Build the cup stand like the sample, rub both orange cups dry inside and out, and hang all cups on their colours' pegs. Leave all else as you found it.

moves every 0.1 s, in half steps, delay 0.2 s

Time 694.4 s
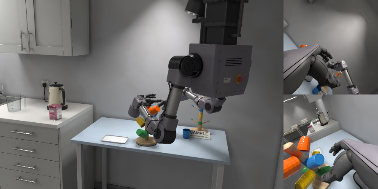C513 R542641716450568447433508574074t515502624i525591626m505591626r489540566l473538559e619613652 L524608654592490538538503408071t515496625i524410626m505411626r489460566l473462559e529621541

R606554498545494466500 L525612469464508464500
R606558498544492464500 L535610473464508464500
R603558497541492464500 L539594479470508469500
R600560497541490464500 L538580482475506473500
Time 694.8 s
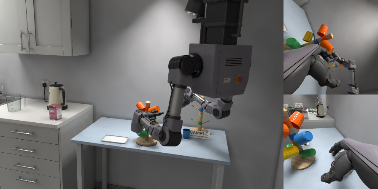C513 R567654717473593474431500573074t515502624i525591626m505591626r489540566l473538559e630619642 L530633646589473537527466410071t515496625i524410626m505411626r489460566l473462559e535621537

R588556495534490468500 L530554488484504482500
R571548495527490473500 L519534492489502490500
R551534498520492480500 L511516498494502494500
R532522498513494487500 L504506499
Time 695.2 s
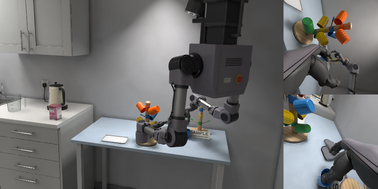C513 R584664717493600494427499568074t515502624i525591626m505591626r489540566l473538559e639622632 L535643644586467538521454413071t515496625i524410626m505411626r489460566l473462559e541622538

R516512499507496493500
L498500501
R502502499
hold
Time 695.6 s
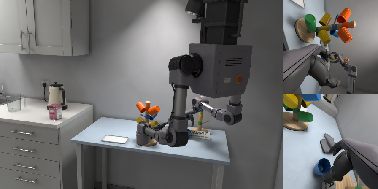C513 R589668717500600500425500566074t515502624i525591626m505591626r489540566l473538559e641622629 L536644644586466538520453414071t515496625i524410626m505411626r489460566l473462559e542622538

hold
hold
R498518501t500503500i500498500m500497500
R499538503i500499500m500499499
R499550503t500508500i500497500m500496499r500500498l500500499
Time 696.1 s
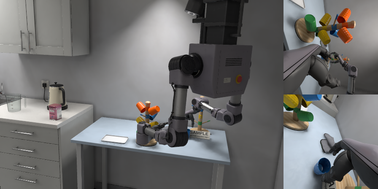C513 R589668717500600500425500566074t515502624i525591626m505591626r489540566l473538559e641622629 L536644644586466538520453414071t515496625i524410626m505411626r489460566l473462559e541622538

R499548503t500502500i500499500m500499500r500500501l500499500
R500536500t500503500i500499500m500498500r500500501
R500524500t500498500m500500501r500500501
R500510500
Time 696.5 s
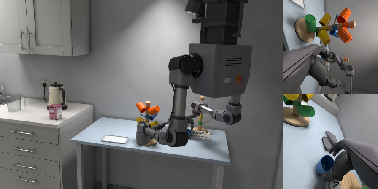C513 R589678718500600500425500566066t515507624i524589626m505588625r489540565l473538559e640622630 L536644644586466538520453414071t515496625i524410626m505411626r489460566l473462559e541622538

R500504500m500501500
hold
hold
hold
R500502500t500501500i500499500m500498500
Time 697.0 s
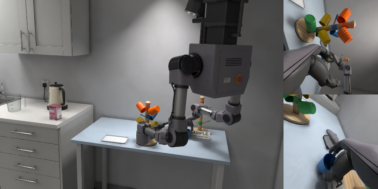C513 R589680718500600500425500566068t515506624i524589626m505589625r489540566l473537559e640622630 L536644644586466538520453414071t515496625i524410626m505411626r489460566l473462559e541622538

Rt500505500i500496500m500495500
R500504500
Ri500496500m500495500
R500502500t500504500i500496500m500495500
Rt500504500i500496500m500495500
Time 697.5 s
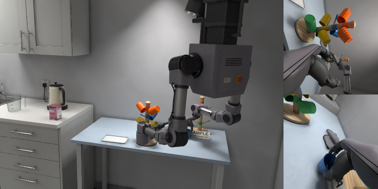C513 R589680718500600500425500566059t515510624i524585626m505584625r489540566l473537559e640622630 L536644644586466538520453414071t515496625i524410626m505411626r489460566l473462559e541622538

Rt500504500i500496500m500495500
Rt500499500i500495500m500499500
Ri500495500
Ri500495500m500501500
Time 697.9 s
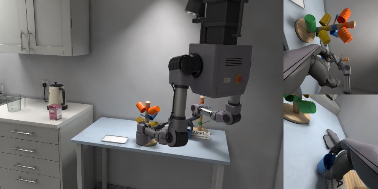C513 R589681718500600500425500566053t515512625i523580626m505580626r489540566l473537559e640622630 L536644644586466538520453414071t515496625i524410626m505411626r489460566l473462559e541622538

Rt500503500i500499500m500498500
Rt500509499i500499499m500496499r500500499l500501499
Rt501514499i500497499m500494499r500500497l500500497
Ri500495499
Rt501512499i499493500m500493499r500500497l500500498
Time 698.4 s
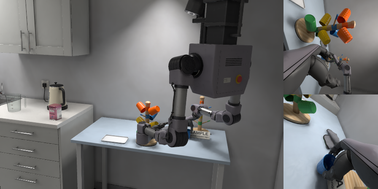C513 R589681718500600500425500566052t515512624i523579625m505579625r489540566l473538559e640622630 L536644644586466538520453414071t515496625i524410626m505411626r489460566l473462559e541622538

R500496500r500500497l500500498
R499474498l500500498 L507498503t500498500m500502500
R497446495499500503500r500500497l500500498 L513496506t500493500i500503500m500504499r500499498l500500498
R494430483497498509500 L516494506t500501500i500499500m500500499r500500501l500501500
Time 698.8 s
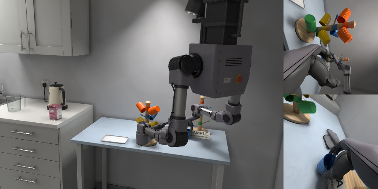C513 R589680718500600500425500566051t515513624i523578626m505579625r489540562l473538556e640623629 L536644644586466538520453414071t515496625i524410626m505411626r489460566l473462559e542622538

R487424465493496519500r500501497l500501498 L513494506t500501500i500500499m500498500r500500501l500500501
R479432442488494529500 L509496503i500499500l500500501
R474442424485492539500 L508498502
R471454407482490545500r500501498l500501498
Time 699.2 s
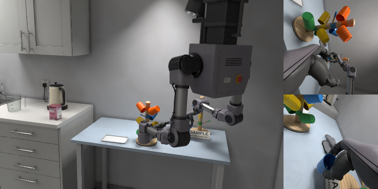C513 R586665713491600497424495564051t515513624i523578626m505579626r488540558l473538553e646623626 L539642645586466538520453414069t515495625i524411625m505411625r489460566l473463560e545622539

R471462397479488549500 L503500501
R471466393476488551500
R472466392474490552500r500502499l500501499
R472466394474496552500
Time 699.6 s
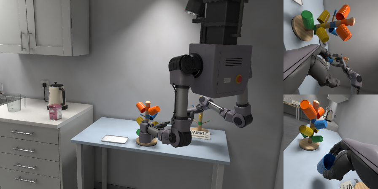C513 R579656693461591484423478560051t515513624i523578626m505579626r488542556l472539551e659621616 L540642645586466538520453414070t515495625i524411626m505410625r489460566l473462560e546622539

R470462398472500552500
R464454404470504553500
R460450414471506550500
R460452431475506545500
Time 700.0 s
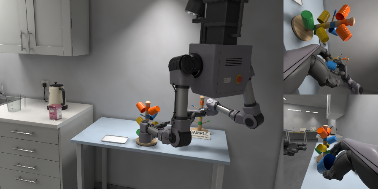C513 R572647671433567468432464564051t515513624i523578626m505579626r488543555l472540550e666618603 L540642645586466538520453414070t515495625i524411626m505410625r489460566l473462560e546622539

R463456447480506535500
R474466467485506524500
R481476479489504517500
R489488490
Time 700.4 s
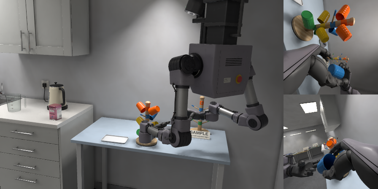C513 R564636657416540462447457573051t515513624i523578626m505579626r488543555l472540550e662617591 L540642645586466538520453414070t515495625i524411626m505410625r489460566l473462560e546622539

R495496496498500504500
hold
R500500500
hold
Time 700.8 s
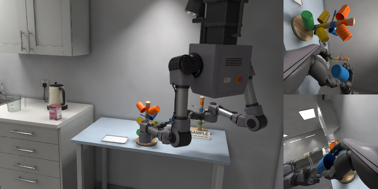C513 R562634655414534462450457575051t515513624i523578626m505579626r488543555l472540550e661617589 L540642645586466538520453414070t515495625i524411626m505410625r489460566l473462560e546622539

hold
L513494506t500498500i500502500m500503500
L525490510t500497500i500504500m500505500
L534488516498502501500t500496500
